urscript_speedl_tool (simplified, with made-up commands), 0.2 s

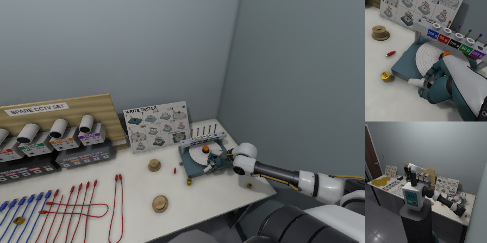R 152 634 411, -33 92 -19, -38 5 93, 10, tips 15 30 124, 15 65 125, 7 45 63, -10 42 56, -22 41 51. Base. Camera 736, 0 62 78, 100 0 0

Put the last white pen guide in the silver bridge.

speedl(in_tool([-0.033, 0.106, -0.109, -0.01, -0.74, 0.17]), a=5)
rq_move(255)
set_thumb([0.000, 0.000, 0.000])
set_index([0.000, 0.000, 0.000])
set_middle([0.000, 0.000, 0.000])
set_ring([0.000, 0.000, 0.000])
set_little([0.000, 0.000, 0.000])
set_base([0.000, 0.000, 0.00])
